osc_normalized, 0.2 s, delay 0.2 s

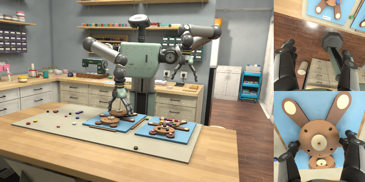R 542 -27 924, 0 1 -100, 18 98 1, 109, tips 0 -65 146, 23 77 145, 0 62 147, -23 78 145. L 373 351 1133, 0 0 -100, 0 -100 0, 126, tips 0 76 145, 23 -74 147, 0 -74 147, -23 -74 147. Base. Camera 1864 349 1324, -96 -20 -19, -21 98 4

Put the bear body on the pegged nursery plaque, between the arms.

[-0.005, -0.001, -0.028, 0.000, 0.000, 0.000, -0.50, 0.000, 0.000, 0.000, 0.000, 0.000, 0.000, 0.000, 0.000, 0.000, 0.000, 0.000, 0.000, 0.000, 0.000, 0.000, 0.000, 0.000, 0.000, -1.00, 0.000, 0.000, 0.000, 0.000, 0.000, 0.000, 0.000, 0.000, 0.000, 0.000, 0.000, 0.000, 0.000, 0.000, 0.000]
